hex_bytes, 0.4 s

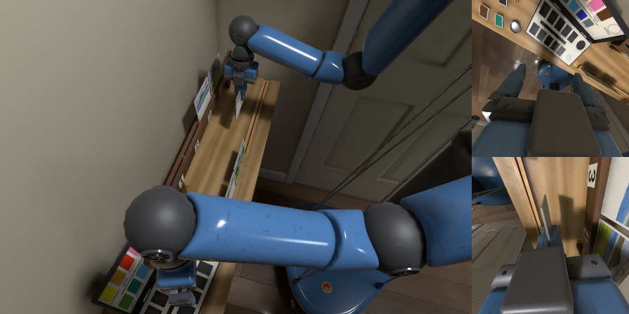R 31 615 672, 1 100 1, -97 1 25, 7. L -74 506 107, 0 100 0, -10 0 100, 94. Base. Camera 758, 2 82 57, 100 -3 0

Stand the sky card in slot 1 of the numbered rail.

C988CB71F7F87C67FFFFF800800800800800800000800800800
